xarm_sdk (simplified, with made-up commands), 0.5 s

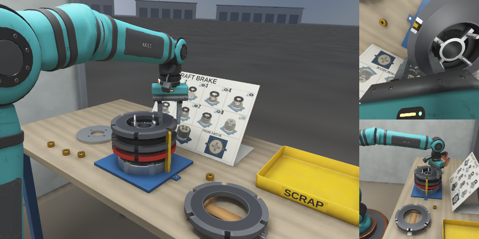R 675 -138 161, 0 -2 -100, -35 94 -2, 48. Camera -147 -336 482, 92 18 -35, 21 -98 4
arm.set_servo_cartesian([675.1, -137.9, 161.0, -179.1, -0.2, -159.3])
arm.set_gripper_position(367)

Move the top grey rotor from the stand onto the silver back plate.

arm.set_servo_cartesian([686.9, -119.8, 215.0, -179.9, -0.2, -159.4])
arm.set_gripper_position(290)
